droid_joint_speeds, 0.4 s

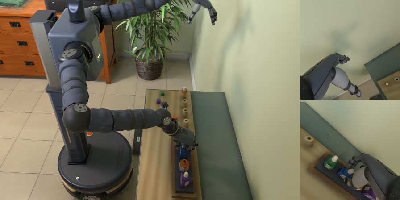R joints 100 76 -118 103 67 -39 35, 540 -411 103, 0 0 -100, 100 6 0, 33, tips 15 23 124, 24 71 125, 6 71 125, -10 40 66, -21 39 59. L joints 99 15 -55 74 55 -106 46, 625 76 451, 0 0 -100, -100 0 0, 96, tips 15 12 123, 21 -106 124, 4 -106 125, -13 -107 122, -28 -104 102. Torso joints 691. Base. Camera 399 -1105 985, -1 75 -66, 100 3 2

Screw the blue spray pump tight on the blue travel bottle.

[-0.15, -0.06, 0.15, -0.45, 1.65, 0.03, -2.48, 0.66, 0.000, 0.000, 0.000, 0.000, 0.000, 0.000, 0.000, 0.000, 0.000, 0.000, 0.000, 0.000, 0.000, 0.000, 0.000, -0.01, 0.00, 0.00, 0.01, -0.01, 0.00, 0.00, 0.00, 0.000, 0.000, 0.000, 0.000, 0.000, 0.000, 0.000, 0.000, 0.000, 0.000, 0.000, 0.000, 0.000, 0.000, 0.000, 0.004, 0.000, 0.000, 0.000]
